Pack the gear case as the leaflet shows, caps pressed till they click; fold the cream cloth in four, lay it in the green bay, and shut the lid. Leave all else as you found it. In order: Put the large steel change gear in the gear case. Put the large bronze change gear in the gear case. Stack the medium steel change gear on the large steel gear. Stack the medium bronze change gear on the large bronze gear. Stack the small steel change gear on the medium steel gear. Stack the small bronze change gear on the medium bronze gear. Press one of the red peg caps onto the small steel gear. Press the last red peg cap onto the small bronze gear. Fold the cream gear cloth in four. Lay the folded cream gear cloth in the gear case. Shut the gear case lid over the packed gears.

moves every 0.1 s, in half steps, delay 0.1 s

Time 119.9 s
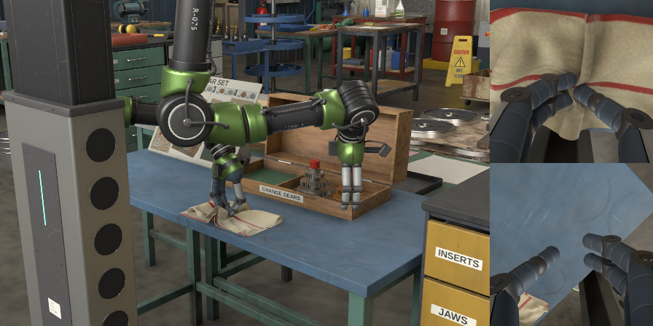C517 R558621578500600498497498400024t500479645i512520647m488520646e472566544 L490645631499600501573502432000t500510644i512497646m488496645e396566621

L494396511
L494394511
L493392515
L493392524
L488396542501500499500
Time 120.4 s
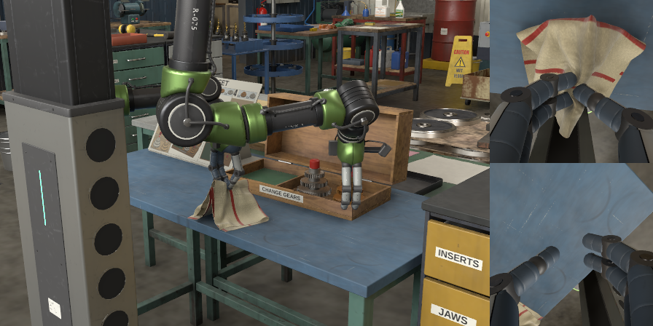C517 R557621578500600498497498400024t500479645i512520647m488520646e472566544 L489623634499600501573502432000t500510644i512497646m488496645e394566620

L484404563503500497500
L473424590504500496500
L467442613506498494500
L463462628506498494500
L461472638506498494500
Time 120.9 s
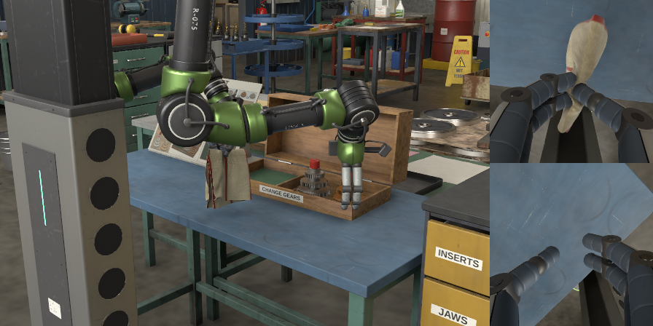C517 R557621578500600498497498400024t500479645i512520647m488520646e472566544 L485609649502600503574501432000t500510644i512497646m488496645e397566618

L460478642506498494500
L460480645509498494500
L460482645509498494500
L464482644509498494500
L475484644
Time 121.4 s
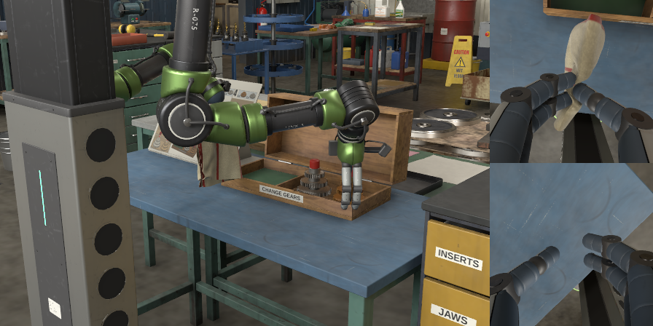C517 R558621578500600498497498400024t500479645i512520647m488520646e472566544 L477605679507600507575500434000t500510644i512497646m488496645e407567622

L492488641
L515492636500500500500
L535496628499500501500
L555498617496500504500
L565502607494500506500
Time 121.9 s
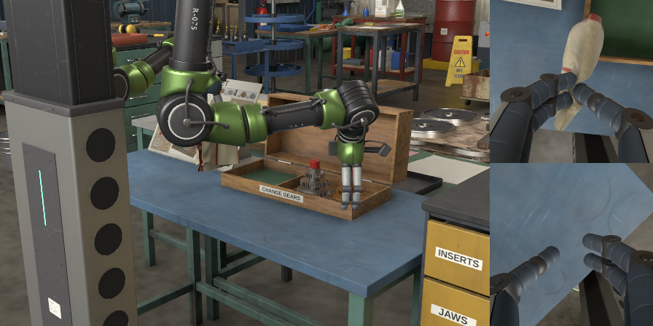C517 R557621578500600498497498400024t500479645i512520647m488520646e472566544 L479604703507599507575499434000t500510644i512497646m488496645e419565641

L571508596493500507500
L570520583493500507500
L559540557493500507500
L548558529493500507500
L545562495
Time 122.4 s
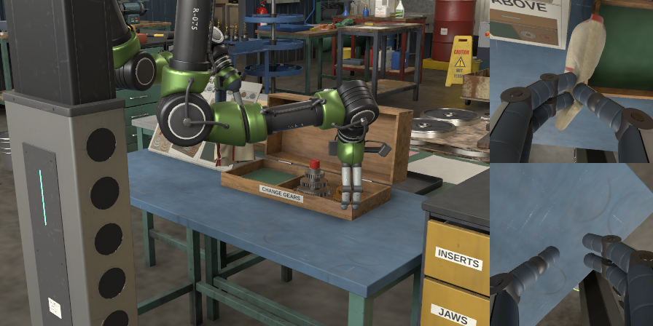C517 R557621578500600498497498400024t500479645i512520647m488520646e472566544 L492608720502600502575500434000t500510644i512497646m488496645e431558659

L550554468497500503500
L560542450
L566534439
L567536437
L564542440
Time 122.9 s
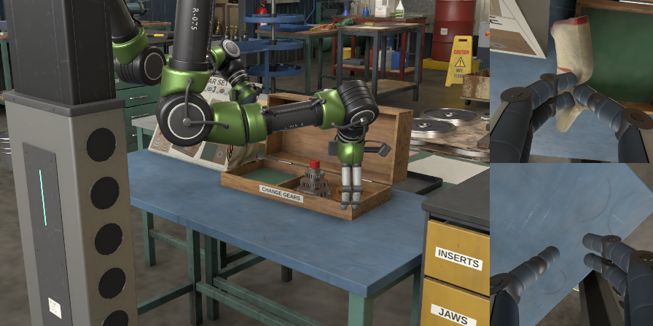C517 R557621578500600498497498400024t500479645i512520647m488520646e472566544 L503617713500600500575500434000t500510644i512497646m488496645e436557657

L560550444
L554558450
L550564454
L546566455
L544564457
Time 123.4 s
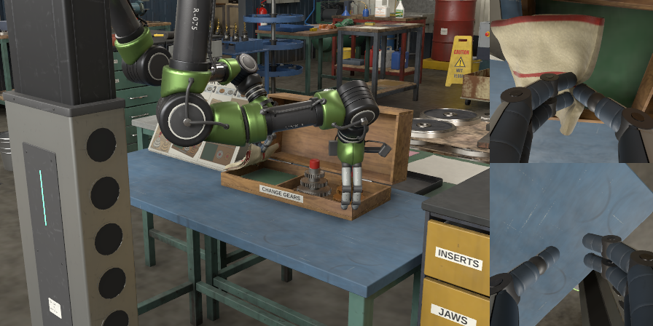C517 R557621578500600498497498400024t500479645i512520647m488520646e472566544 L514628703500600500575500434000t500510644i512497646m488496645e441556656

L544560457
L546552458
L543544458
L543534461
L539530462
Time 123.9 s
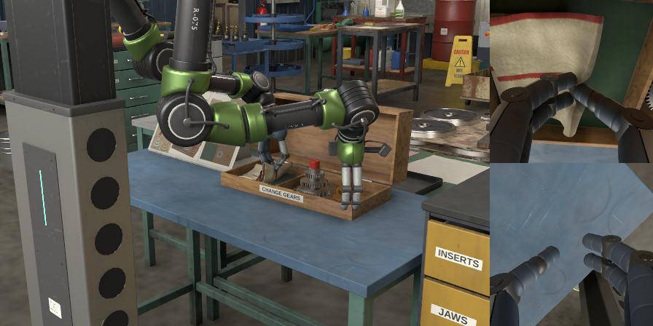C517 R558621578500600498497498400024t500479645i512520647m488520646e472566544 L524640695500600500575500434000t500510644i512497646m488496645e448553656

L533526468
L524526476
L513518485
hold
hold
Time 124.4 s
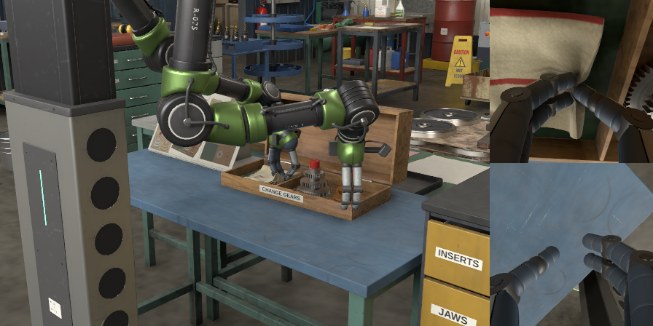C517 R558621578500600498497498400024t500479645i512520647m488520646e472566544 L529644690500600500575500434000t500510644i512497646m488496645e453550657

hold
hold
L504498493
L509496486
L514492480
L514492480
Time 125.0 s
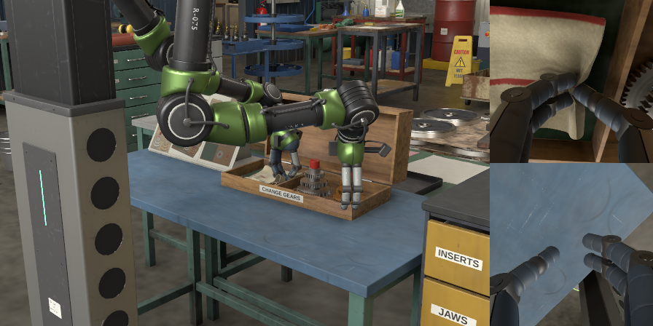C517 R557621578500600498497498400024t500479645i512520647m488520646e472566544 L530644689500600500575500434000t500510644i512497646m488496645e454550656

L510492485
hold
hold
hold
hold
L497500497i500506497
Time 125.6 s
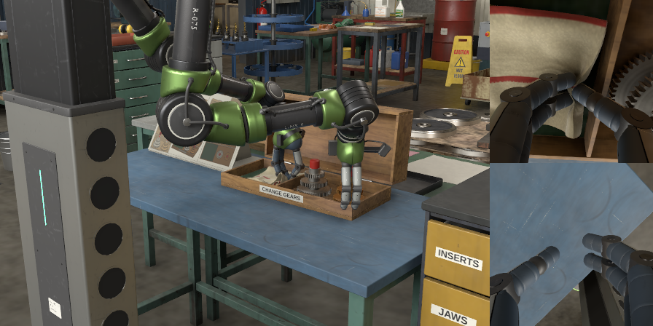C517 R557621578500600498497498400024t500479645i512520647m488520646e472566544 L532643687501600500575499434000t500509643i512496646m488496645e454550655

L494498500t500498499i500502498m500502499
L491496503t500504501i500494500m500494500
R501498501499498499500 L490494504t500508502i500488501m500489501
R513498513496488493500 L490490507t500508502i500488501m500488501
R529496527492474486500 L491484506t500507502m500492501
R554494550488454476500 L490468504t500505501
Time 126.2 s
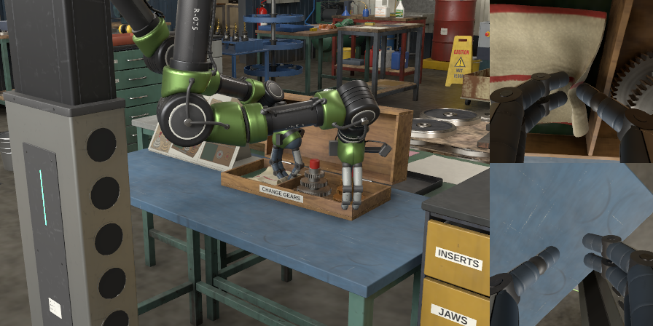C517 R559621579502600497499497400024t500479645i512520647m488520646e474566544 L531642688500600500575500434014t500516645i512485646m488486646e452551655

R575490569482438467500 L486452503500498500500t500501500i500499500
R588484590479426462500 L460436499500494500500
R591480604478420457500 L429428493500488500500
R586472620479416456500 L396428487500482500500t500499500
R576466630481416457500 L372432483501478501500
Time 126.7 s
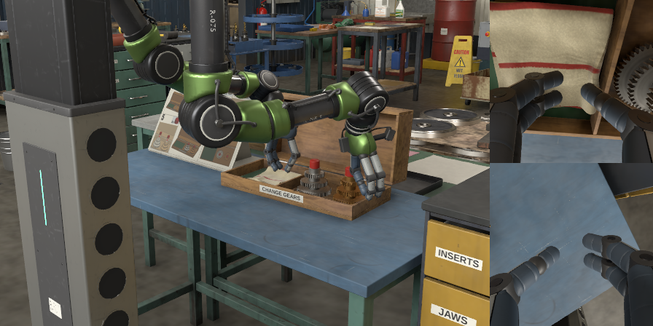C517 R574619594527596491539480410024t500479645i512520647m488520646e489567548 L525632688501600500577500436018t500518645i512483646m488484647e440559648

R563458639482418459500 L355442482500472503500
R552454645482420462500 L346450488500466503500
R539452649484422463500 L339460495499460501500
R528450652485424464500 L333466501499454501500
R513448652485428467500 L332472505500450503500
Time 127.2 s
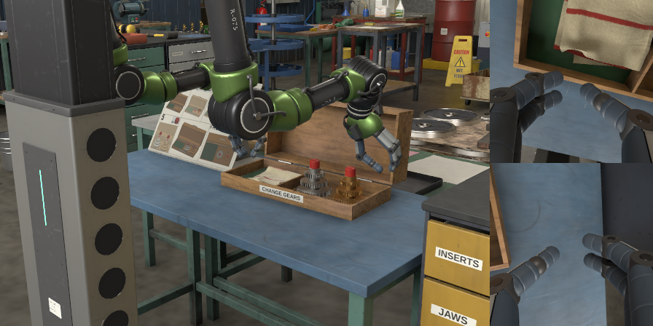C517 R587611621554584502571456445024t500479645i512520647m488520646e502565559 L497622686500600500589500454017t500518646i512483646m488483647e417567633

R504446653486430469500 L330474506500448503500
R491444651488432470500 L329474508500446503500
R481442650488432470500 L329476508500446503500
R471440648489434472500 L333476506500448503500
R463440645488436473500 L343478505501452504500
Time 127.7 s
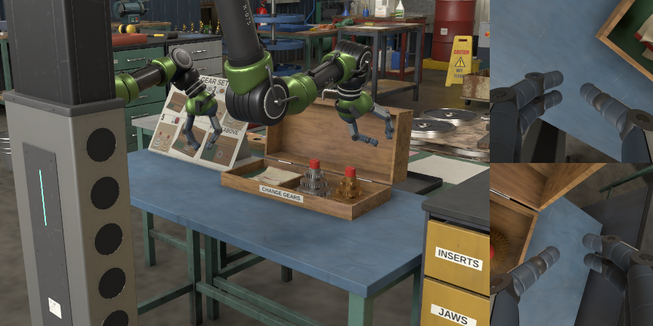C517 R587601651565573522576437485024t500479645i512520647m488520646e509561573 L464617688500600499599500487017t500518646i512483646m488483647e403566614

R453440644489436474500 L368482505501460504500
R447440641489438474500 L401488504501468504500
R437440636489438474500 L438492502
R430440632489440474500
R423440628488442476500
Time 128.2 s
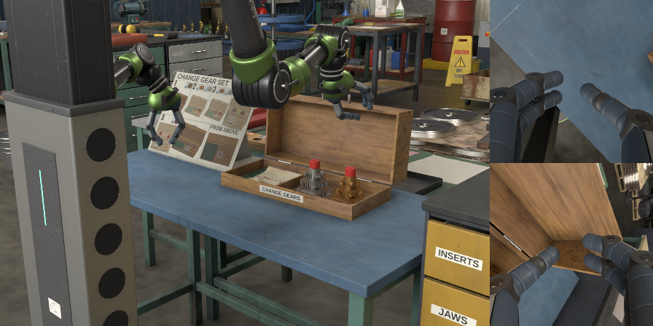C517 R578589679563564544562424521024t500479645i512520647m488520646e510556587 L443614689498600500599502510017t500518646i512483646m488483647e403565604

R423442619489446477500
R432450599490454481500
R447460577495464486500
R467474546497478491500
hold
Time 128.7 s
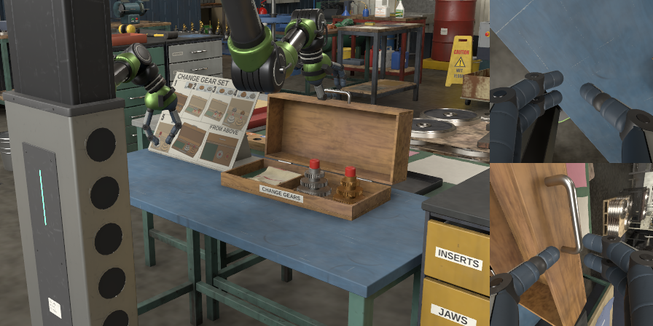C517 R565580701555559559541420543024t500479645i512520647m488520646e509550597 L442614689498600500599502511017t500518646i512483646m488483647e403565604

hold
hold
hold
hold
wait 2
R501496496
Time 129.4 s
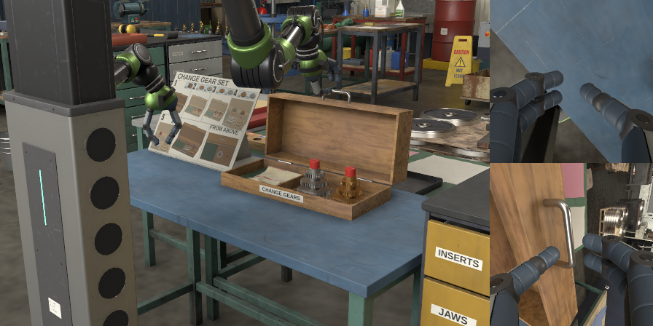C517 R563579703553559561539419544024t500479645i512520647m488520646e509550598 L442614689498600500599502511017t500518646i512483646m488483647e403565604

hold
hold
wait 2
R510510510499500501500
R522524523496500501500
R532534533
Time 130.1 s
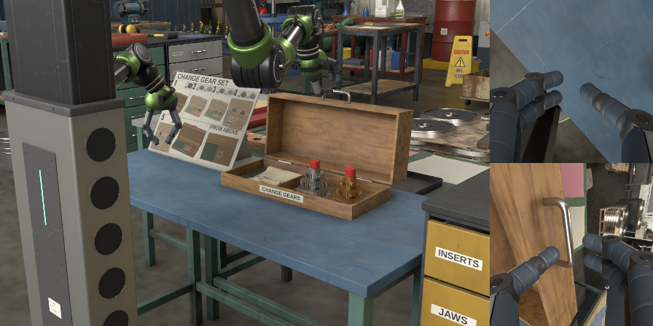C517 R564579703553559561539419544024t500479645i512520647m488520646e509549599 L442614689498600500599502511017t500518646i512483646m488483647e403565604

R533536534496500504500
R524524524
R513512513
hold
hold
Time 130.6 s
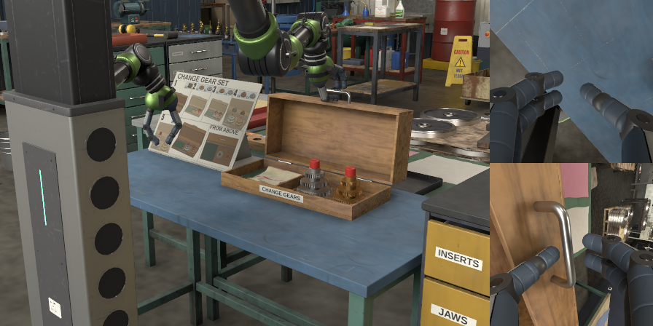C517 R569585709552562559541421546024t500479645i512520647m488520646e513544605 L442614689498600500599502511017t500518646i512483646m488483647e403565604

hold
hold
R500502500t500504500i500496500m500496500
R501504501t500505500i500495500
R501506501t500505500i500495500m500495500
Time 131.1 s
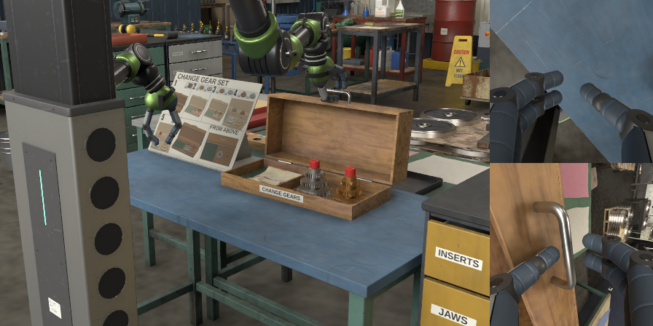C517 R569585709552562559541421546021t500481645i512518647m488519646e513544605 L442614689498600500599502511017t500518646i512483646m488483647e403565604

R499506496t500505500i500495500m500495500
R485500479503500497500t500501500i500499500m500499500
R465494456506500494500t500504499i500497499m500498499
R439490428509500492500t500501500i500498500m500498500
R419492406511500489500t500503499i500497499m500497499
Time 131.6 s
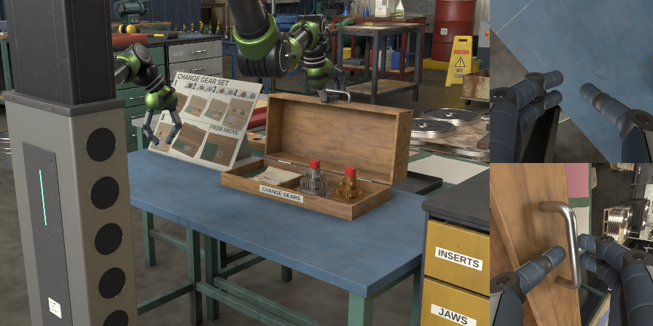C517 R567585706553560560540420545012t500486645i512515647m488515646e510549599 L442614689498600500599502511017t500518646i512483646m488483647e403565604

R405502391513500487500t500505498i500494498m500494498
R400514383514500486500t500507497i500491497m500492497
R401526384516500487500
R404538387517500486500m500495498
R407554393516500487500t500494503i500503501m500502502
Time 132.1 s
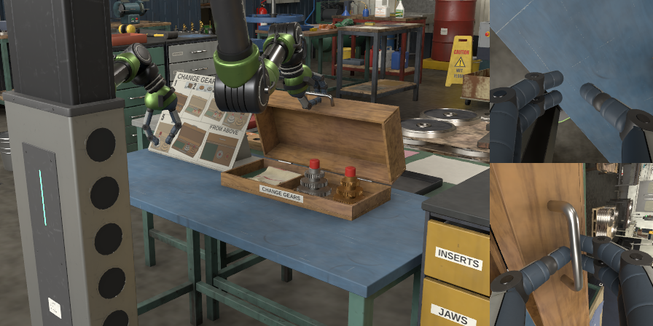C517 R548587684558549566532413536000t500493642i512509645m488510645e496563573 L442614689498600500599502511017t500518646i512483646m488483647e403565604

R411566397516500485500t500493504i500504502
R415580401514500486500t500494503
R421592407516498485500
R429604416516498487500
R437614424516498487500
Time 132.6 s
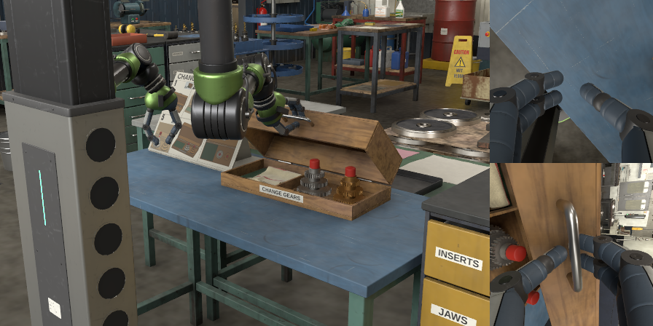C517 R533601668562537569524407528009t500487646i512512647m488512647e488567547 L442614689498600500599502511017t500518646i512483646m488483647e403565604

R446618436516500487500
R455614446514500489500t500501499
R465596459513500490500t500502499
R475574471t500503499
R482552481506498494500t500504499
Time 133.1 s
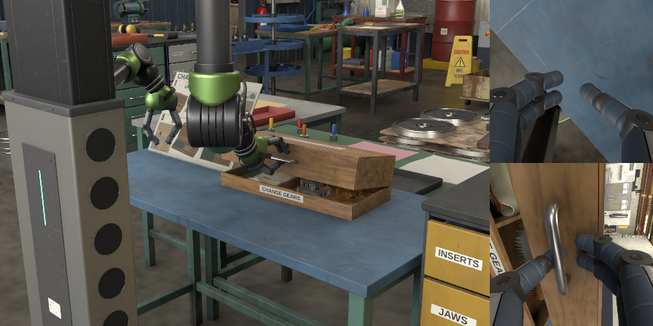C517 R524622657564525572517403519011t500484646i512512647m488512647e487567537 L442614689498600500599502511017t500518646i512483646m488483647e403565605

R489536489
R492524491t500505498
R494516494501500499500
R494512494t500505498
R496508496
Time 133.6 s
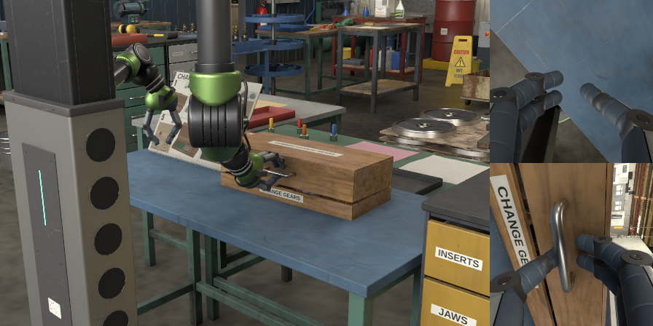C517 R522629655564523573515403517009t500486646i512512647m488512647e488567537 L442614689498600500599502511017t500518646i512483646m488483647e403565604

R496508496501500499500
R497508494
R497508494
R497508494
hold
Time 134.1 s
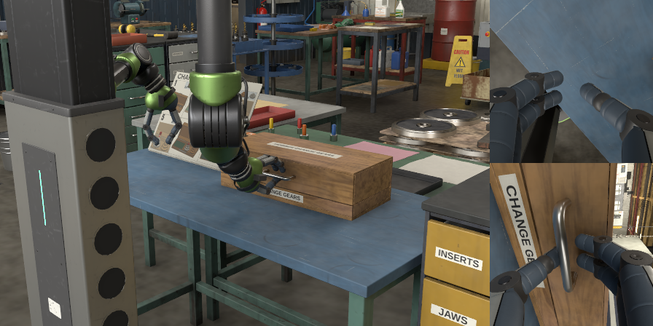C517 R522631655564522573514402516008t500487645i512512647m488512647e488567538 L442614689498600500599502511017t500518646i512483646m488483647e403565604

R497502497
hold
hold
R497498497t500498499i500504500m500504500
Rt500491500i500509500m500509500
R497498494t500489500
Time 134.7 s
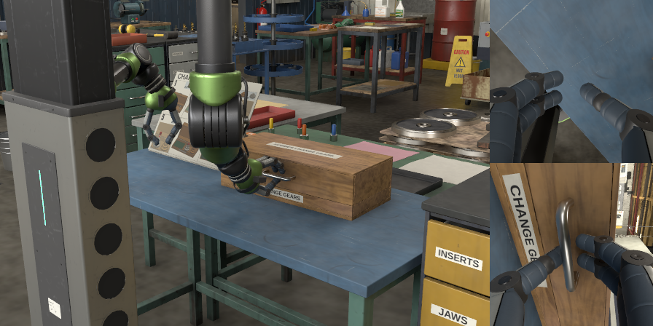C517 R522631655564522573514402516013t500486645i512516647m488515647e488567538 L442614689498600500599502511017t500518646i512483646m488483647e403565605

R494498491t500491500
R485494481t500496501
R475490469
R467478451
R463466436
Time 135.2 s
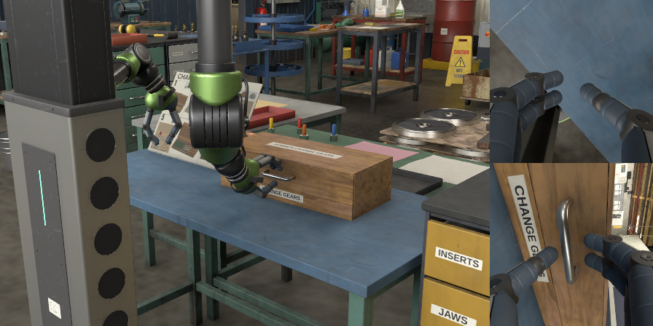C517 R519630651564522573514402517027t500477646i512521647m488521647e488566534 L442614689498600500599502511017t500518646i512483646m488483647e403565605

R471444425
R483426419501500499500
R497414417
R503410419
R505420431
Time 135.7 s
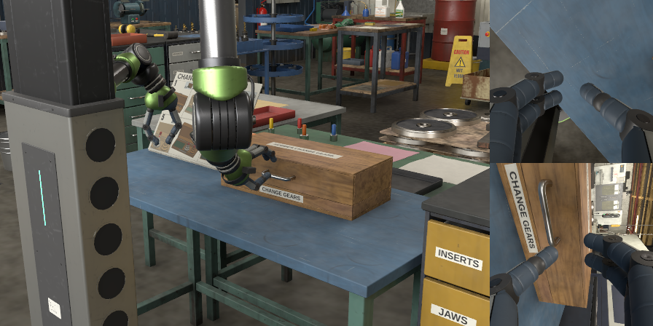C517 R515615634564522574514402517027t500477646i512521647m488521647e492562516 L442614689498600500599502511017t500518646i512483646m488483647e403565605

R504436446
R502460465
hold
hold
hold
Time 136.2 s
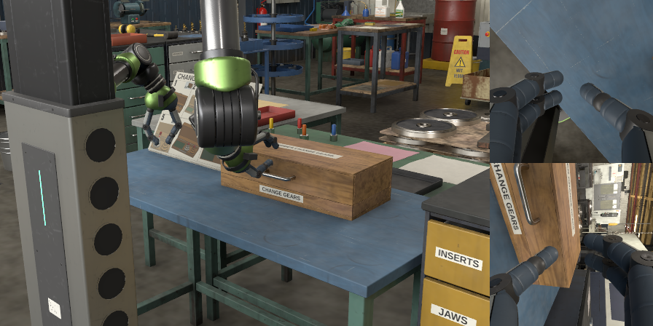C517 R516609629564521573514402516027t500477646i512521647m488521647e493558508 L442614689498600500599502511017t500518646i512483646m488483647e403565605

hold
hold
hold
R499500501
hold
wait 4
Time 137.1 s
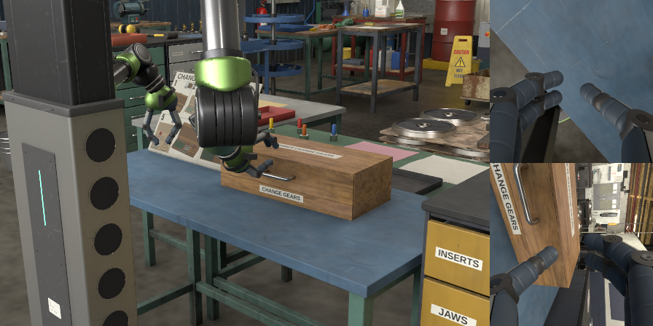C517 R516609629565521573514402516027t500477646i512521647m488521647e493558508 L442614689498600500599502511017t500518646i512483646m488483647e403565604

hold
hold
hold
hold
hold
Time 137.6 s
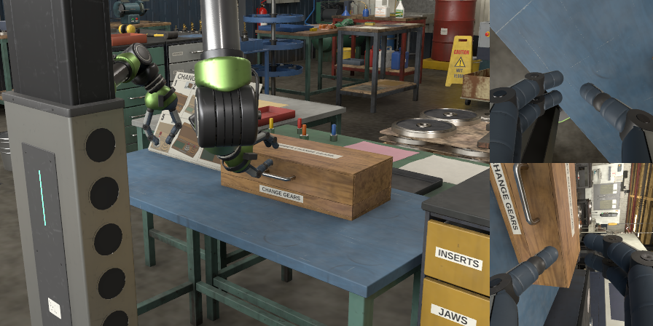C517 R516609629565521573514402516027t500477646i512521647m488521647e493558508 L442614689498600500599502511017t500518646i512483646m488483647e403565604

done
